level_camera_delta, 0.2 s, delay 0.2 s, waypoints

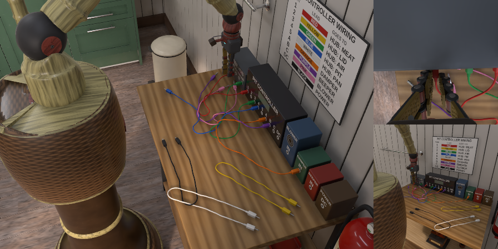R 156 1029 1337, 0 100 -1, 31 -1 -95, 12. Base. Camera 1088, -2 71 70, 100 3 0

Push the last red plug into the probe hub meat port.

R512498504501501499488 B500500500
